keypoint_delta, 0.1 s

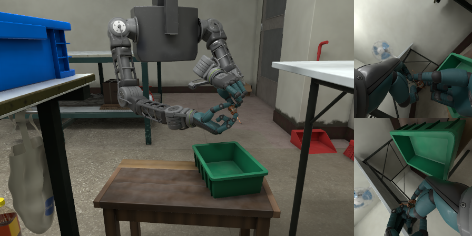R 168 206 744, 68 -66 -30, 51 73 -46, 14, tips 17 27 125, 16 67 125, 6 45 62, -10 43 56. L 195 198 748, 49 79 -37, -9 46 88, 6, tips 17 -32 106, 18 -62 108, 6 -44 74, -10 -40 66. Base. Camera 814, 0 29 96, 100 2 0

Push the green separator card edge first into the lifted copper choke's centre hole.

R500500500507510494493490506t501515496i502485496m500500500r500500500 L501499501499500500500500500t500500500i500501500m500500500r500500500 B500500500
